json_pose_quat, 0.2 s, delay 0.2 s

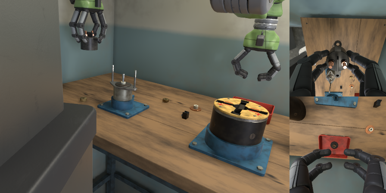R 516 -461 119, 1 0 -100, 39 92 0, 28, tips 19 -22 131, 18 22 130, -18 22 131, -18 -22 131. L 587 78 191, 0 1 -100, 87 -49 -1, 43, tips 19 29 146, 18 -30 146, -18 -29 146, -18 29 146. Camera -175 -173 274, 94 6 -34, 9 -99 7
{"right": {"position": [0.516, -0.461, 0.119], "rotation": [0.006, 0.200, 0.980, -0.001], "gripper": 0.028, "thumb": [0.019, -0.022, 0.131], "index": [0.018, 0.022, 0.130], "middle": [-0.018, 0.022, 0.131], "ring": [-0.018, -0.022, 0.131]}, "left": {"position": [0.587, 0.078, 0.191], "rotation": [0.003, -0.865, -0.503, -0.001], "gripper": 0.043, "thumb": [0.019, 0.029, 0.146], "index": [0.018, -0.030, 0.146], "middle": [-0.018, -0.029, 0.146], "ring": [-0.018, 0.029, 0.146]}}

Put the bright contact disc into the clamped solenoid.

{"right": {"position": [0.514, -0.358, 0.138], "rotation": [0.001, 0.129, 0.992, 0.002], "thumb": [0.019, -0.023, 0.130], "middle": [-0.018, 0.023, 0.131], "ring": [-0.018, -0.023, 0.131]}, "left": {"position": [0.587, 0.079, 0.191], "gripper": 0.028, "thumb": [0.018, 0.019, 0.143], "index": [0.019, -0.016, 0.142], "middle": [-0.017, -0.016, 0.143], "ring": [-0.017, 0.016, 0.143]}}
